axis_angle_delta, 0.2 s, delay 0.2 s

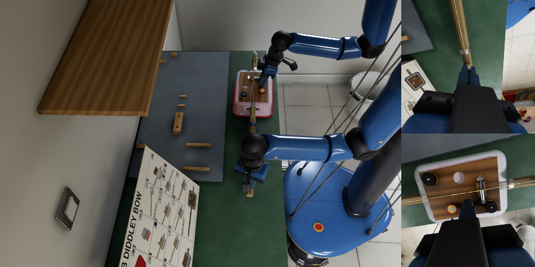R 397 -218 87, 26 -1 -97, -3 -100 1, 0. L 448 269 97, 0 1 -100, -92 39 0, 7. Base. Camera 493 830 1142, 11 -59 -80, -99 -8 -8

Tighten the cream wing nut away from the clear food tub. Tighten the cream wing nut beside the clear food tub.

right position: 0.1 0.0 -0.5; rotation: 0.95 0.31 0.00 0.3
left position: 0.1 -0.3 -0.2; gripper: 2.2
base: 0.0 0.0 0.0
